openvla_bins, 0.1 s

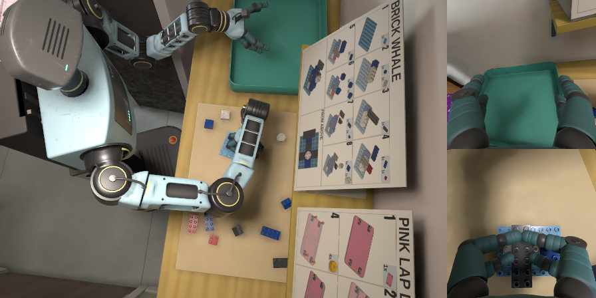R 66 18 1125, -17 61 77, -93 -36 9, 0, tips 19 -7 108, 19 7 108, -19 18 109, -19 -18 109. L 121 -384 982, 87 -6 49, 4 100 6, 112, tips 19 66 131, 19 -66 131, -19 -66 131, -19 66 131. Base. Camera 1147, -1 -23 -97

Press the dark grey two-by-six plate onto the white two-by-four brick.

128 128 128 128 128 128 0 128 128 128 128 128 128 128 128 128 128 128 128 128 128 128 128 128 128 255 128 128 128 128 128 128 128 128 128 128 128 128 128 128 128
